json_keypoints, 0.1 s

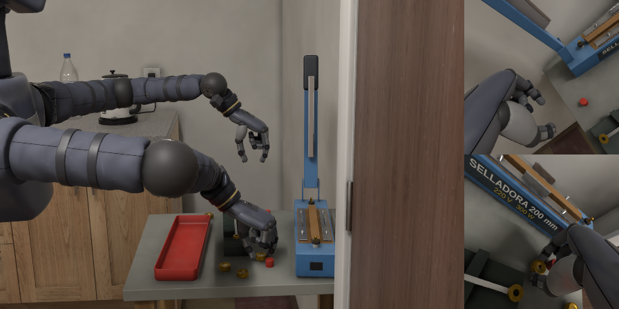R 577 -49 16, 6 -2 -100, 97 -24 6, 8, tips 15 32 124, 15 64 125, 7 45 63, -10 43 56, -22 42 51. L 621 275 152, 0 0 -100, -97 24 0, 19, tips 15 -23 125, 15 -70 126, 6 -43 74, -10 -41 66, -22 -39 59. Base. Camera 375 -1163 525, 13 96 -24, 99 -14 -2
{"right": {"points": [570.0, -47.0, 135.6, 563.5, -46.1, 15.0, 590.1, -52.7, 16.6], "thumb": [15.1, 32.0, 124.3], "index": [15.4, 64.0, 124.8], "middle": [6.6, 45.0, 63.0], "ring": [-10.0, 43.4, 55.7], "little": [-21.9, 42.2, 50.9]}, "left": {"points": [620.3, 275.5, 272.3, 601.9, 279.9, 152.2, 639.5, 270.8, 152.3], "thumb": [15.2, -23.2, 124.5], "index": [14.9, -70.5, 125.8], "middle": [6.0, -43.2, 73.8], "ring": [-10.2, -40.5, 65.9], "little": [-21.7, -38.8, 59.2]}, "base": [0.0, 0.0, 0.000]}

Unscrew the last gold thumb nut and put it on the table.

{"right": {"points": [570.2, -47.3, 134.5, 567.3, -47.3, 14.1, 586.7, -52.0, 15.3], "thumb": [16.1, 43.0, 121.3], "index": [16.4, 54.0, 122.8], "middle": [6.6, 45.0, 63.1], "ring": [-10.2, 43.7, 55.5], "little": [-21.2, 41.4, 51.5]}, "left": {"points": [620.9, 275.2, 272.0, 602.3, 279.6, 151.9, 640.0, 270.4, 152.0], "thumb": [15.0, -23.2, 124.5], "index": [14.6, -70.1, 125.7], "middle": [6.0, -43.4, 74.0], "ring": [-10.2, -40.7, 65.3], "little": [-21.2, -39.2, 59.4]}, "base": [0.1, 0.0, 0.000]}
